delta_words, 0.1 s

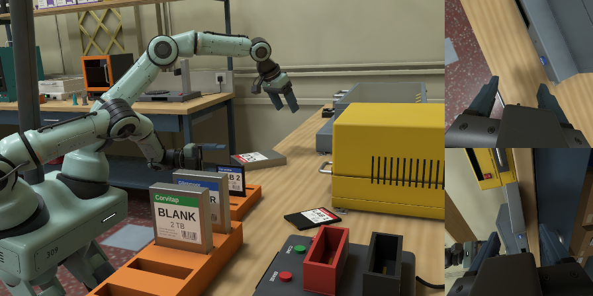R -21 369 1237, 97 0 -25, 0 100 0, 70. L 205 234 1366, 40 88 25, 53 0 -85, 69. Camera 382, -2 26 97, 100 6 0

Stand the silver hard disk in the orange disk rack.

R right 47 near 8 cw 2 L right 0
